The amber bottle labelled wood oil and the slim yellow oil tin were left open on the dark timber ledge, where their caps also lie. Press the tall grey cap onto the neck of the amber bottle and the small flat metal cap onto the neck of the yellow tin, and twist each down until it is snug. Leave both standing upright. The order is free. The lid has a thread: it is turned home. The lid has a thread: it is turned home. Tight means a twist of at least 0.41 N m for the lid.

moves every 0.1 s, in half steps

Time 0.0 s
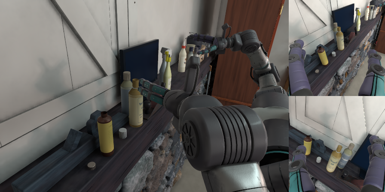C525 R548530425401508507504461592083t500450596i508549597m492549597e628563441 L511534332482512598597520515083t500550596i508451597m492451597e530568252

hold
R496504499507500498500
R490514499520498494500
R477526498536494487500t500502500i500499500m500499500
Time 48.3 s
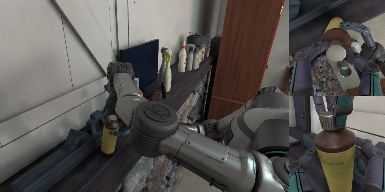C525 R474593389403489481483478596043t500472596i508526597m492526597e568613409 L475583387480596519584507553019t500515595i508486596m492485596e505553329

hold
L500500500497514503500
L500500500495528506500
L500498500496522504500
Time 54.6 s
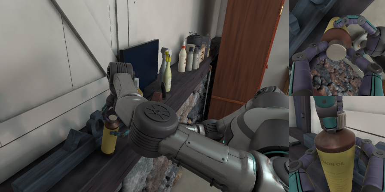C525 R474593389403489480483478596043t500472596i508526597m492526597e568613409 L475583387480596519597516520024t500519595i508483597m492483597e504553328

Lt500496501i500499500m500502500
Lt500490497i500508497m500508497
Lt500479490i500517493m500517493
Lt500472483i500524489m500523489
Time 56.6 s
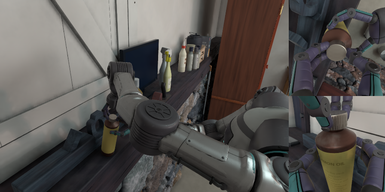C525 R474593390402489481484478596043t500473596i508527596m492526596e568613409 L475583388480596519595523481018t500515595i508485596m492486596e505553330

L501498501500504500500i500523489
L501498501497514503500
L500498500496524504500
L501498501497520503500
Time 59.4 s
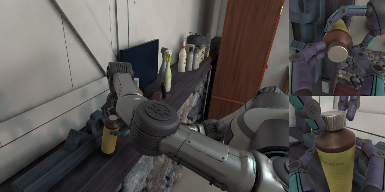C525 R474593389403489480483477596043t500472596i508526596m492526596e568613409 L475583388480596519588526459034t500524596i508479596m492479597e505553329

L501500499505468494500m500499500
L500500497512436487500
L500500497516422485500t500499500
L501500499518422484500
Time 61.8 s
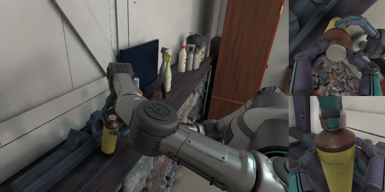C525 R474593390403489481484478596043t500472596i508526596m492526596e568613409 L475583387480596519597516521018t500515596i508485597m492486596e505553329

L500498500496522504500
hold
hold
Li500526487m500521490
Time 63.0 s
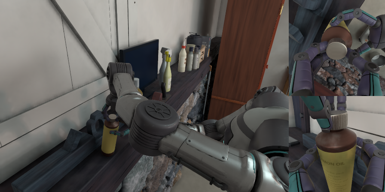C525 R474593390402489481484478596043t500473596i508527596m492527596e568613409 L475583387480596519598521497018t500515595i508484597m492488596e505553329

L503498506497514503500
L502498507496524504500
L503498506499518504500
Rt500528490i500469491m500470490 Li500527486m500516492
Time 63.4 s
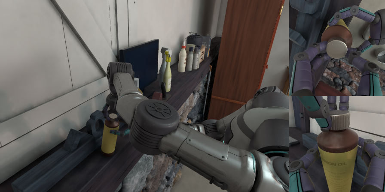C525 R474594390402489481484478596043t500474596i508529596m492528596e568613409 L475583388480596519596523486016t500514595i508484597m492490596e505553330

hold
hold
Lt500485494i500515495m500508497
Lt500501500i500501500m500501500
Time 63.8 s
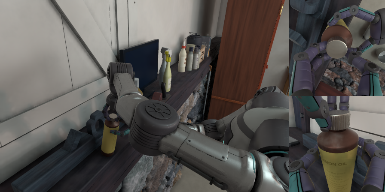C525 R474594390402489481484478596043t500474596i508529596m492528596e568613409 L475583388480596519596523486016t500514595i508483597m492490596e505553329

Li500499500m500499500
L502498504
L502498504t500499500m500499500
Lt500500499i500499500
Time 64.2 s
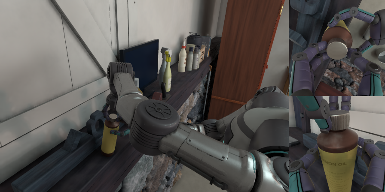C525 R474594390403489481483478596043t500474596i508529596m492528596e568613409 L475583388480596519596523485022t500518596i508482597m492487596e505553330

Lt500503500i500496500m500496500
Lt500506500i500495500m500492500
Lt500506500m500491499
Rt500531489i500471491 Lt500503500
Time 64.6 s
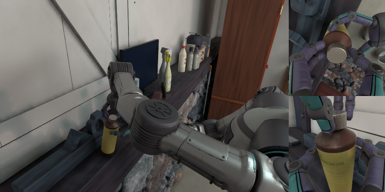C525 R474593389403489480483478596043t500472596i508526596m492526596e568613409 L475583388480596519596523485033t500523596i508478597m492479597e505553330

Lm500498500
Lt500499500i500500499
L500500497501494499500
R500502500 L500500494504482496500m500501500
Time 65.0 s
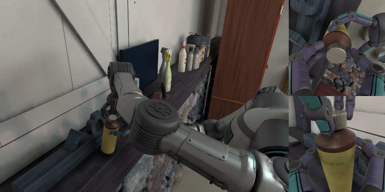C525 R474593389403489480483477596043t500473596i508526596m492526596e568613409 L475583388480596519597523487035t500523596i508478596m492477597e505553330

L500500494505474494500
L500500494505470494500
L498500496504476496500
hold
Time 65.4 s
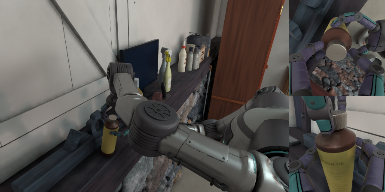C525 R474593389403489480483477596043t500473596i508526596m492526596e568613409 L475583387480596519598519507034t500523596i508478596m492477597e504553328

hold
hold
L501500501t500498500i500501500m500501500
Lt500492499i500505500m500506500
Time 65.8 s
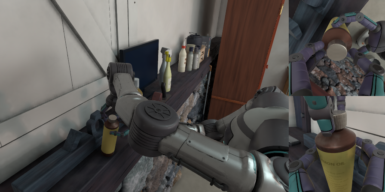C525 R474593389403489480483477596043t500473596i508526596m492526596e568613409 L475583387480596519598519508034t500523596i508478596m492478597e505553328

Lt500498500i500502500m500503500
Lt500496500i500504500m500505500
Lt500496500i500504500m500505500
Lt500496500
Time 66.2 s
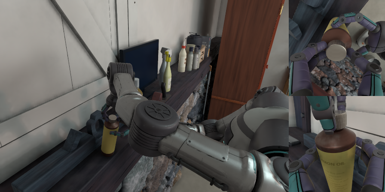C525 R474593389403489480483477596043t500473596i508526596m492526596e568613409 L475583387480596519598519508024t500518596i508482596m492483597e505553329

Lt500501500i500504500m500505500
Lt500494499m500505499
Lt500482493i500512496m500513495
Lt500472485i500520492m500520491
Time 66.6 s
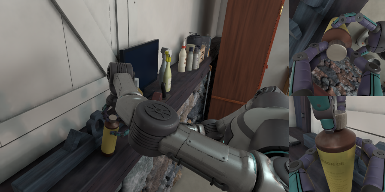C525 R474593389403489480483477596043t500473596i508527596m492526596e568613409 L475583387480596519598519508021t500516596i508484596m492485597e505553329

Lt500472482i500522490m500522489
L500498500500504500500t500472482i500524489m500523489
L501498501496526504500
L501498501490548510500t500473483
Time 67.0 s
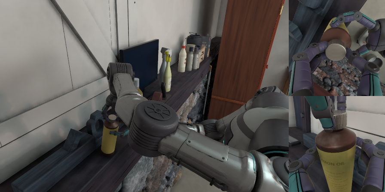C525 R474593390403489480483478596043t500473596i508527596m492526596e568612409 L475583387480596519598520499019t500514595i508484596m492485596e504553328

L503498503490546510500
L503498503493534507500
L500498503496520504500
hold
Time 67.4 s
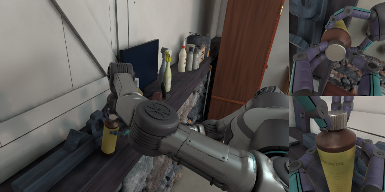C525 R474593390402489481484478596043t500473596i508527596m492526596e568613409 L475583388480596519593525473019t500514595i508484596m492485596e505553329

L501498501
hold
L501498501500504500500
L501498501499512501500
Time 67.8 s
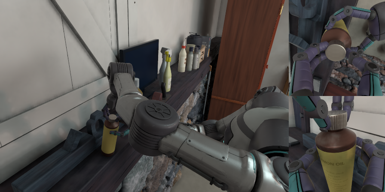C525 R474593390402489481484478596043t500473596i508527596m492526596e568613409 L475583388480596519593525472019t500514595i508484596m492485596e505553329

L503498503497518503500
L503498503497514503500
L503498503499508501500
hold
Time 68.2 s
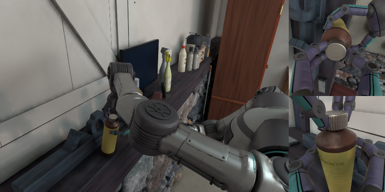C525 R474593390402489481484478596043t500473596i508527596m492527596e568613409 L475583388480596519590526464018t500514595i508484596m492486596e505553329

hold
L504498504497518503500
L506498505495532506500
L506498505496524504500
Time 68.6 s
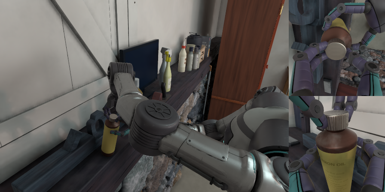C525 R474594390402489481484478596043t500473596i508528596m492527596e568613409 L475583388480596519584527453018t500514595i508483597m492487596e505553329

Li500525487m500521490
hold
hold
L507498507499512501500
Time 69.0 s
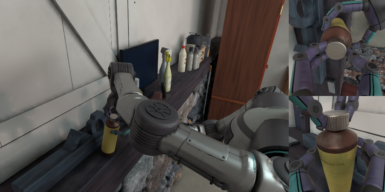C525 R474594390402489481484478596043t500474596i508528596m492527596e569613409 L475583388480596519583527450018t500514595i508483597m492487596e505553329

L509498508497520503500
hold
Rt500528489i500468490 L504498504500506500500i500526487m500517492
L504498504
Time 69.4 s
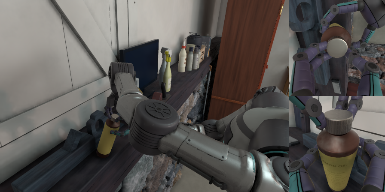C525 R474594390402489481484479596043t500474596i508529596m492528596e569613409 L476583388480596519577527443016t500514595i508484596m492490596e505553329

hold
Lt500479489i500520492m500512495
Lt500492497i500507498m500504498
Lt500501500i500499500m500499500
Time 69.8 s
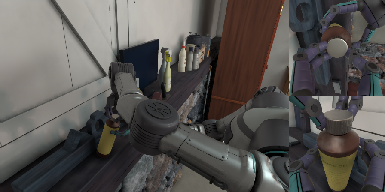C525 R474594390402489481483479596043t500474596i508529596m492528596e569613409 L476583388480596519577527443017t500515595i508483597m492490596e505553330

hold
Li500499500m500498500
Lt500498499i500498500
Lt500499499i500496500m500498500
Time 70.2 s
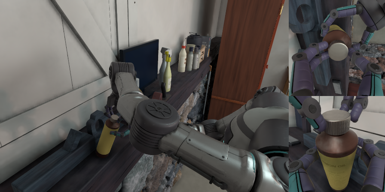C525 R474594390403489480483478596043t500473596i508528596m492527596e568613409 L476583389480596519577527442024t500520596i508483596m492486596e505553330

Lt500503499i500493500m500492500
Rt500530490i500471491m500472491 Lt500505499m500489500
Lt500505500i500497500
Rt500532489 Lm500496500
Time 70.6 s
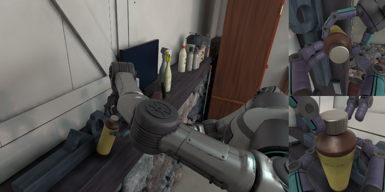C525 R474594389403489480483478596043t500472596i508526596m492525596e568613409 L476583389480596520577527442036t500524595i508477596m492477596e505553330

Lt500501501m500499501
L501496499t500501501i500498501m500498501
L506482497i500498500
L511466494t500501500i500498500
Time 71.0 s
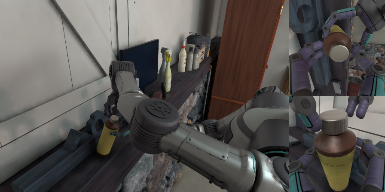C525 R474594389403489480483477596043t500472596i508526596m492525596e568613409 L477582389480596520577527443040t500526596i508475597m492475597e505552330

L514458494t500503500i500497500m500497500
L511462494m500498500
L506476497t500502500
hold
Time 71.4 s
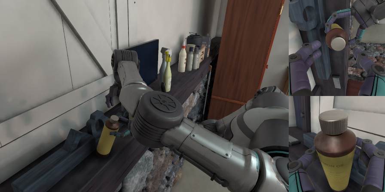C525 R474594389403489480483477596043t500472596i508526596m492525596e568613409 L479574388480596519577527443044t500528596i508473597m492473597e506548329

L503498500
hold
hold
R500498500500500497500 L497498500503486497500
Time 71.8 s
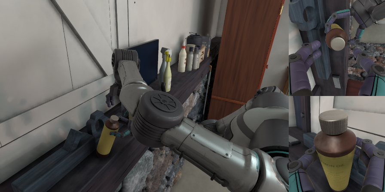C525 R474594389403489480483477596043t500472596i508526596m492525596e568613409 L479574388480596519577527443045t500529596i508473597m492473597e506548329

R499496501 L493498505507468495500
R496494504498500493500e494496497 L490498507514444491500
R495492506497500489500e491494497 L486496509518424487500t500499500i500501500m500501500
R492492509495500487500e489488506 L483496509522414485500m500500499
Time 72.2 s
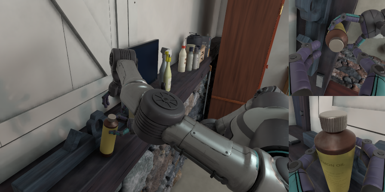C525 R473593390402494480482480596043t500472596i508526596m492525596e567612409 L476574389479596520595525480045t500528596i508473597m492473597e508548332

R490492510494502486500e486484509 L482496511525410485500i500500499m500501500
R490494510494502483500 L482496511525408482500i500501500
R488494510492500482500 L482498511525408482500
R489496512494500483500 L483498512526408483500
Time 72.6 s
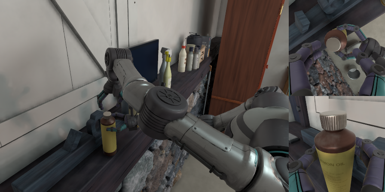C525 R470592393402505481481487597043t500472596i508526596m492525596e564608411 L472573392476594523586510550043t500528596i508473597m492474597e510548336

R490498510492502485500 L483496512528408482500
R492500509494502486500e488478513 L482498511529410480500t500499500
R492500509495500487500e489478520 L483498509526414481500
R495500506497500492500e495484512 L490500505521434486500e536506544
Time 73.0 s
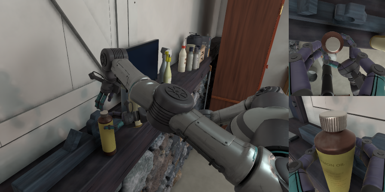C525 R467593395403515481480494598043t500472596i508526596m492525596e561603414 L468573394473593525535485593042t500527596i508474597m492474597e517550346

R499500504498500496500e497492506 L497500503515454490500e500502500
R500500500500500497500e499494504 L496498499512464492500
R499500499500500497500e499494504 L496500499512466492500e491500492
R499500501e497494503 L499500501512464492500t500499500i500501500m500501500
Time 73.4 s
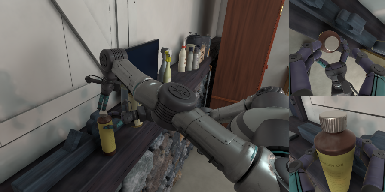C525 R467593395403518481480495598043t500472596i508526596m492525596e561601415 L467573394471592526504474596042t500527596i508474597m492474597e516550345

R500502503499500499500e499494504 L499500501518448487500
R501504501e499494507 L497500503526426481500
R500506500500502497500e500494506 L499500501530414479500
Re499496504 L500502500532412478500t500499500m500501500
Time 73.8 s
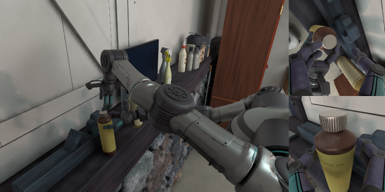C525 R467593396403519482481496598043t500472596i508526596m492525596e560600416 L467573395469591527453460579041t500526596i508475597m492474597e514550342

R499506499 L499504499533412476500
L499504499534412475500i500501500
L500504500536412476500
L500504500537412475500m500501500
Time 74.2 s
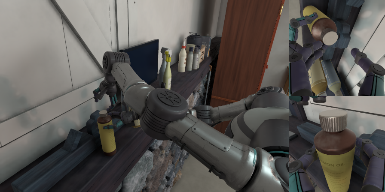C525 R467593396403519482481496598043t500472596i508526596m492525596e560600417 L467574395466589529411459520039t500526596i508475597m492475597e510550337

L500504500537412475500
L500506500536414473500t500499500i500501500
L500506500536416473500
L500506500537420475500
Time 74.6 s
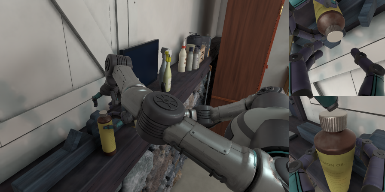C525 R467593396403519482481496598043t500472596i508526596m492525596e560600416 L467575395463588531414481452038t500525596i508476597m492476597e508551334

L499504499529438480500
L499502499519458485500
L500502500511478491500
hold
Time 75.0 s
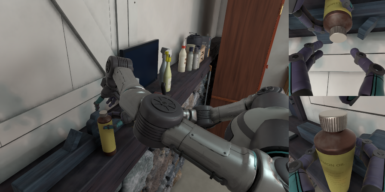C525 R467593396403519482481496598043t500472596i508526596m492525596e560600416 L467576395462587532435500424038t500525596i508476597m492476597e507551332

L500500500500498500500
hold
hold
R500504500500500500500
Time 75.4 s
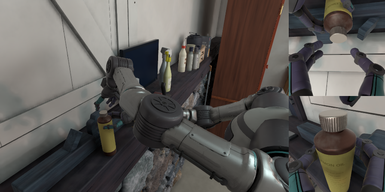C525 R467593396403519482481496598043t500472596i508526596m492525596e560600416 L467576395461587532436500423038t500525596i508476597m492476597e507551332

R500500500
R499498499500500503500 L500502500
R499498499499500507500 L500506500
R500500500499500507500 L500514500e498498496
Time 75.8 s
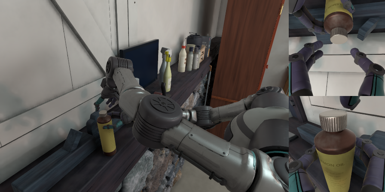C525 R467593396403516482481496598043t500472596i508526596m492525596e561601416 L467577395462587532436500423038t500525596i508476597m492476597e507551332

R500500500497500506500 L501520499
R500502500499500504500 L501518499t500499500i500501500m500501500
R500504500 L500516500
R500506500 L500516500t500495499i500504499m500504499
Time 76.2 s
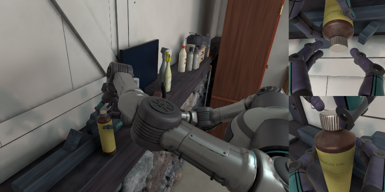C525 R467593396403513482481496598043t500472596i508526596m492525596e561601416 L467581395462587532436500423037t500524596i508476597m492476597e506552331

R500508500 L499512499t500499500i500501500m500501500
L499506499
L500502500
hold
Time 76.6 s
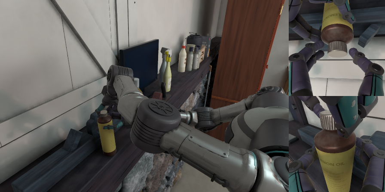C525 R467594396402512482481496598043t500472596i508526596m492525596e561601416 L467582395462587532436500423034t500523596i508477597m492477597e505553331

hold
L497498500503500494500t500499500i500501500m500501500
L494498500504500487500t500498500i500502500m500502500
Lt500495500i500505500m500505500
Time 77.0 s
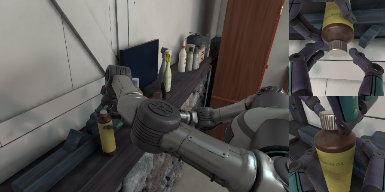C525 R467594396402512482481496598043t500472596i508526596m492525596e561602416 L466582395465588533436504423033t500522596i508478597m492478597e506553332

Lt500495500i500505500m500505500
Lt500494500i500506500m500505500
L499500499501500499500t500496500i500506500m500506500
Lt500500499i500506500m500505500
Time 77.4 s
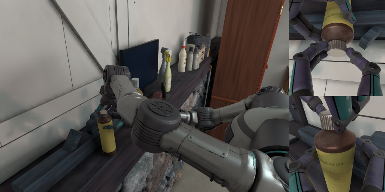C525 R467594396402512482481496598043t500472596i508526596m492525596e561602416 L466582395467588534436505423024t500518597i508483597m492483597e506553332

Ri500473492 Lt500498499i500501499m500501499
Lt500486495i500509497m500509497
Lt500474488i500517493m500517493
Lt500469481i500524488m500523489
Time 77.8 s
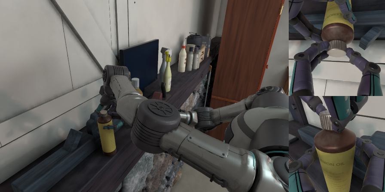C525 R467594396402512482481496598043t500472596i508526596m492525596e561602416 L466582395467588534436506423020t500516596i508485597m492484597e506554332

L499500501500504500500t500471482m500523489
L497500500500524500500m500524488
L497500497501542501500
L497500497503542503500
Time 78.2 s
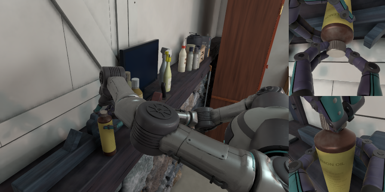C525 R467594396402512482481496598043t500472596i508526596m492525596e561602416 L466582395473588539424506435019t500515595i508485596m492485597e505555330

L499500499501532501500
L499500499500516500500
L500500500500506500500
hold
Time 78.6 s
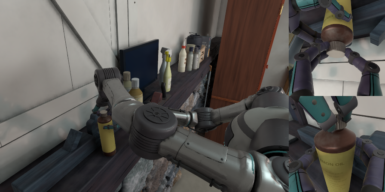C525 R467594396402512482482496598043t500472596i508526596m492525596e561602415 L466582395479587544416506447019t500515595i508486596m492484597e504556329

hold
L496500502501512501500
L496500504501522501500
L497500503501516501500
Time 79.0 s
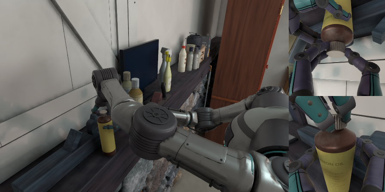C525 R467594396402512482482496598043t500472596i508526596m492525596e561602415 L466582395482587546412506454019t500515595i508485596m492484597e504556330

L499500501500508500500
Lt500474484m500526486
hold
hold
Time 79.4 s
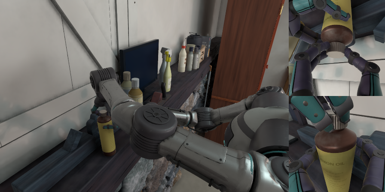C525 R467594396402512482482496598043t500472596i508527596m492526596e561602415 L466583395483587546410506456018t500514595i508486596m492484597e505556331

L499500501501510501500
L497500503501518501500
L497500503500514500500
L500500503
